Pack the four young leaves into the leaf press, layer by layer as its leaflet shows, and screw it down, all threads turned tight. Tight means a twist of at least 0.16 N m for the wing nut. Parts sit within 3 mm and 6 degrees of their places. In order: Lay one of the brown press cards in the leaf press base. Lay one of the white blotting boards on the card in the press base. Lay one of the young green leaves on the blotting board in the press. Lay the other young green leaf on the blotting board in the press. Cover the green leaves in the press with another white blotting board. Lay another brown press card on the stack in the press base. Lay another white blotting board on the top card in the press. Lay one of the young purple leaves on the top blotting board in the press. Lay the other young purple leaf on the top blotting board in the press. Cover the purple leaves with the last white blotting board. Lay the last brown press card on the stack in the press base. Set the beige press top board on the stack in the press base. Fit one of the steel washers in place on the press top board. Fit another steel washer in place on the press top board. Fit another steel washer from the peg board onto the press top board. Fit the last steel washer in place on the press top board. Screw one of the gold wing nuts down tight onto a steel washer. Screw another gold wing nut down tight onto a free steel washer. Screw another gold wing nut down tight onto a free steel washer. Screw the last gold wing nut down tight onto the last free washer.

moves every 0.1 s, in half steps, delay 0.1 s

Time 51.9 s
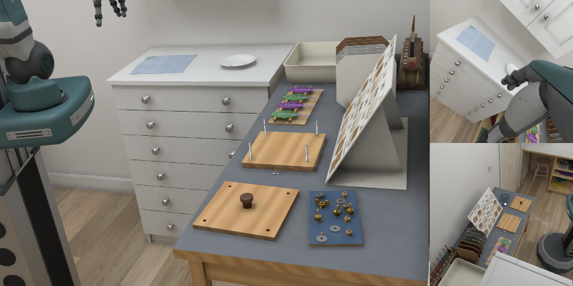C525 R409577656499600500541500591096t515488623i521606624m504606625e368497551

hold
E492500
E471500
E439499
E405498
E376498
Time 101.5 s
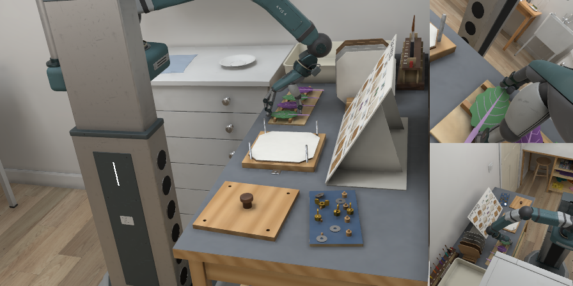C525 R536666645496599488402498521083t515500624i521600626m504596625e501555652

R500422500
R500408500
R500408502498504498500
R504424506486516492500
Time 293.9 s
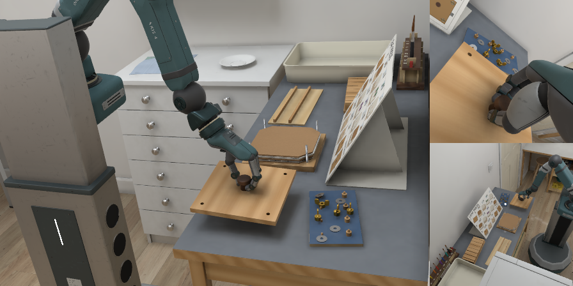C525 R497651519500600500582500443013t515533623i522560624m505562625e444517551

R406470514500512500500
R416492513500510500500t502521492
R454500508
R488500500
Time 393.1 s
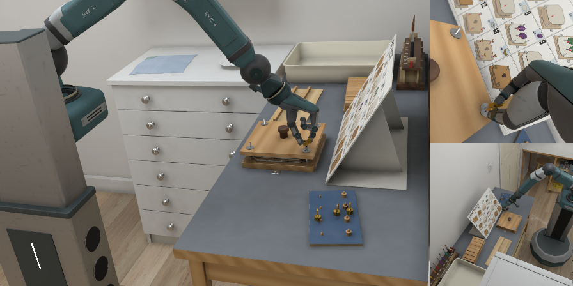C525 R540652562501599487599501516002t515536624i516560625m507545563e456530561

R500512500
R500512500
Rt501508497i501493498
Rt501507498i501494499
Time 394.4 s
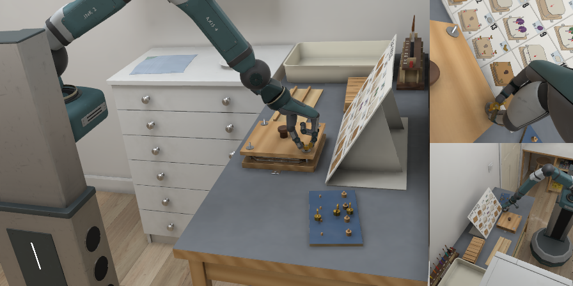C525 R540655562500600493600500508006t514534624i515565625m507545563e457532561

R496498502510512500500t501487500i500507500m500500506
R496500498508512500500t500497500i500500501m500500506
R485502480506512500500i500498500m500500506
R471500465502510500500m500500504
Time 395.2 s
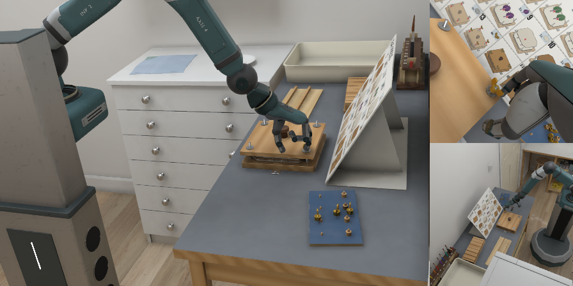C525 R530655558501600500600499494029t515518624i515580626m507544573e454527558

R519502545i501495500
R549502530500494500500i501497499
R558502498500500500500i501500500
R549502470500504500500i500503500
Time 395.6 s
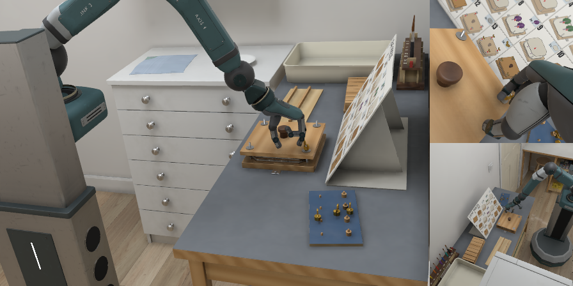C525 R530654565500600501600500499025t515518624i515572625m507544574e455528562

R515502456500508500500i499505501
R477500455500508500500i498506501
R447500474
R440500502500500500500i499500500
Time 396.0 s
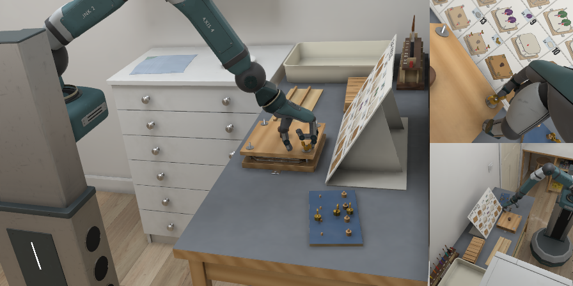C525 R536655559500600500600500495027t515518624i516577626m507544574e456530559

R457502531500494500500
R489500546500490500500i501495499
R527500541500492502500i501495499
R553502522i501497499
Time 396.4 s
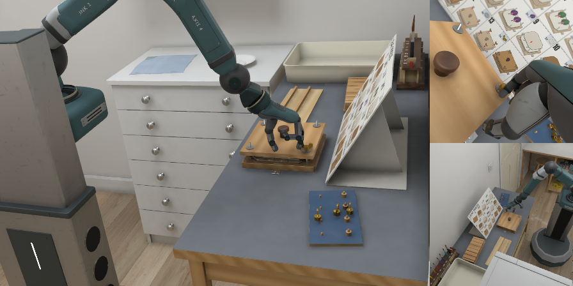C525 R528655562501600500600499497029t515518624i514579626m507544574e454527561

R556502492500502500500i501500500
R541502467500506500500
R507500454500508500500i500504501
R471500457500508500500
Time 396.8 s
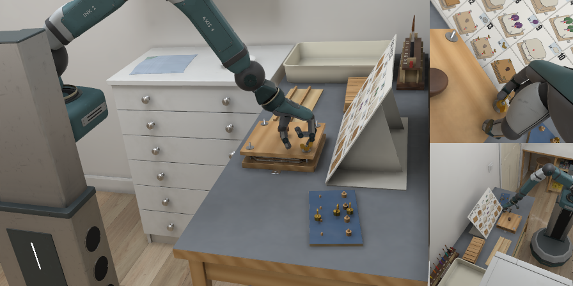C525 R537655563500600500600500498025t515518624i516572625m507544574e457531561

R445500480i499503501
R440500508500498500500i499499500
R463502535500494500500i499496500
R496500548500490500500i500494500
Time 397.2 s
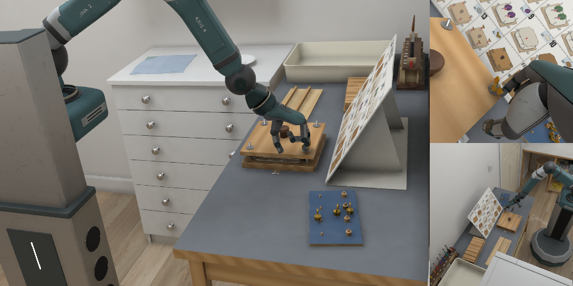C525 R529655559500600500600500495030t515518624i515581626m507544574e454527559

R533502539i501494500
R557502516
R554502486500502502500i501500500
R535502461500508500500i501503500
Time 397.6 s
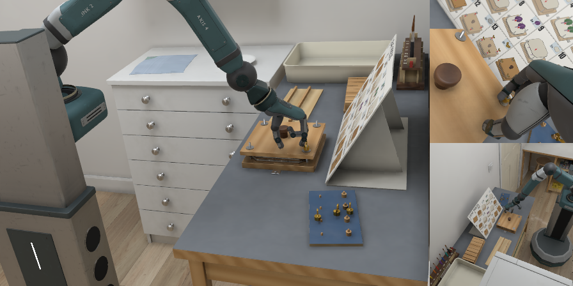C525 R533655565500600500600500499025t515518624i515571625m507544574e456529562

R497500454500510500500i500504500
R461500459500508500500i499504500
R444500486500502500500i499502499
R444500516500496500500
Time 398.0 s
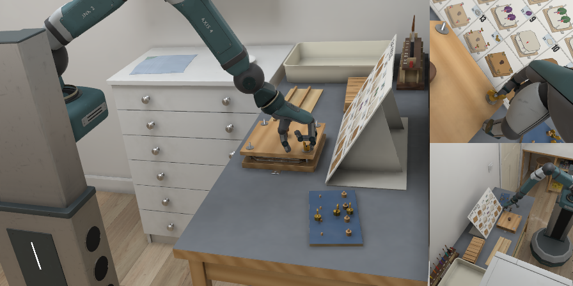C525 R534655559500600500600500495028t515518624i516578626m507544574e456530559

R471502539500492500500i500495499
R506500548500490500500i500494500
R537502531
R552502508i501498501
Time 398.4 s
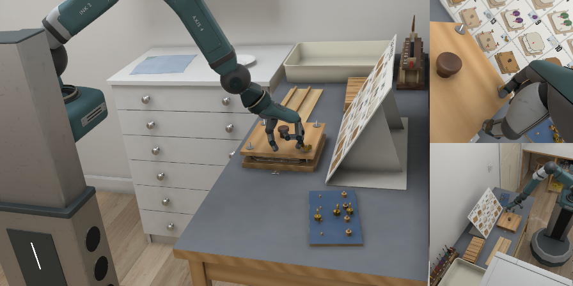C525 R529655564500600500600500499027t515518624i514575625m507544574e454527561

R538502499
R518502497i500504501
Ri500505500
R502500500500502500500i500505500
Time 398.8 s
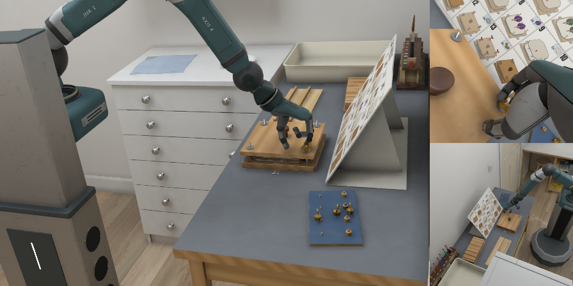C525 R536656565500600500600500500025t515518624i516571625m507544574e456530562

R502500500i499505500
Ri499505500
R500500500500500500500
Ri499504501
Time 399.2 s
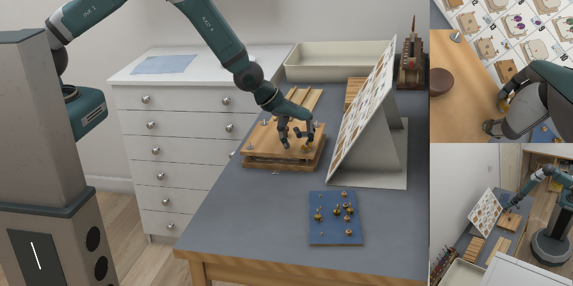C525 R536656565500600500600500499026t515518624i516574625m507544574e457531562

R502500498
R506500498
R510500496
R506500494
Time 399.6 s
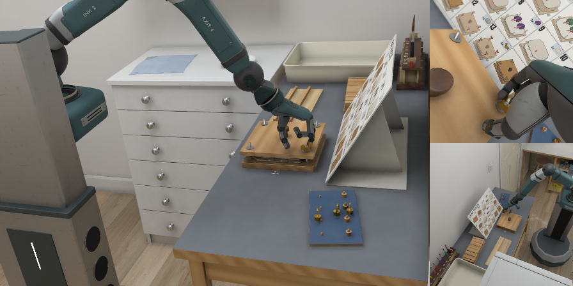C525 R536656565500600500600500499027t515518624i515577626m507544574e457531562

R500500492500502500500i500501499
R498500488
R500500484500504500500
R497500480500504500500
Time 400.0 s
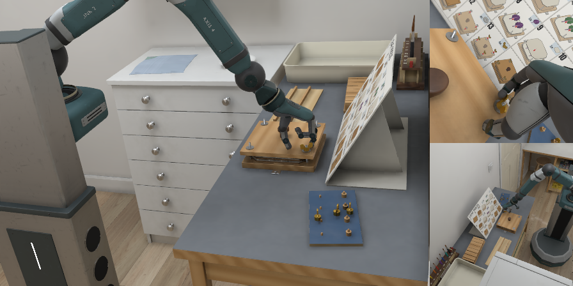C525 R537655564500600500600500499028t515518624i516577625m507544574e457531561

R493498478500504500500i499499500
R489498476500504500500
R487498474500504500500i497497500
R489500476500504500500i497495500
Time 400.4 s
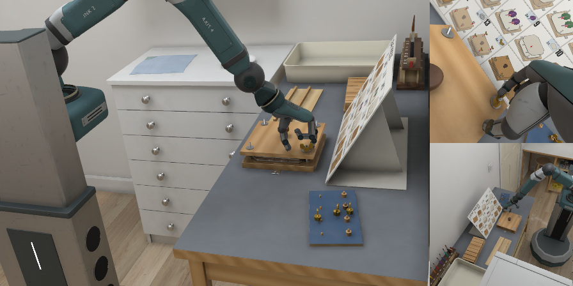C525 R536655562500600500600500497029t515518624i518580626m507544574e457531560

R493500478i495492499
R495500478i495490499
Ri495488499
Ri495487498
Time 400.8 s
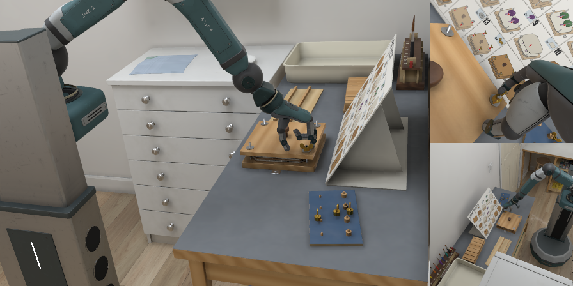C525 R535655561500600500600500497030t515518624i518582626m507544574e456530560

Ri495486498
Ri495485498
R491500478i495485498
R491500478i496484497
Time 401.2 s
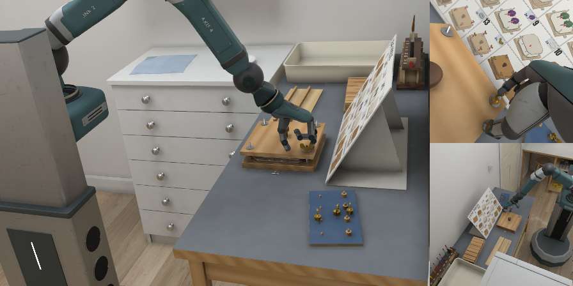C525 R536655561500600500600500497029t515518624i517580626m507544574e456530560

Ri496484497
Ri496483497
Ri496482497
hold
